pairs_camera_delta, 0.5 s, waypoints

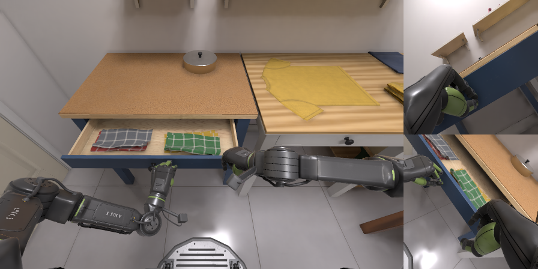R 90 128 553, -7 67 74, -46 -68 57, 18, tips 15 24 124, 15 70 125, 6 43 74, -10 40 66, -22 39 60. L -109 128 671, 17 -24 96, -6 97 25, 0, tips 14 -35 124, 19 -45 123, 6 -44 69, -10 -41 61, -22 -40 55. Base. Head 0 50. Camera 1309, 0 -64 -77

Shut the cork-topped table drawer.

R: position x=+0 y=+0 z=+0 rotation rx=-0.1 ry=+0.0 rz=+0.0 grip=-1 thumb thumb_x=+0 thumb_y=+0 thumb_z=+0 index index_x=+0 index_y=+0 index_z=+0 middle middle_x=+0 middle_y=+0 middle_z=-1 ring ring_x=+0 ring_y=+1 ring_z=-1 little little_x=+0 little_y=+0 little_z=-1 | L: position x=+0 y=-36 z=+31 rotation rx=+3.7 ry=-0.6 rz=-0.7 thumb thumb_x=+0 thumb_y=-7 thumb_z=-2 index index_x=+0 index_y=-8 index_z=+1 middle middle_x=+0 middle_y=+0 middle_z=+0 ring ring_x=+0 ring_y=+0 ring_z=+0 little little_x=+0 little_y=+0 little_z=+0 | base forward=+0 left=+0 turn_left=+0.0
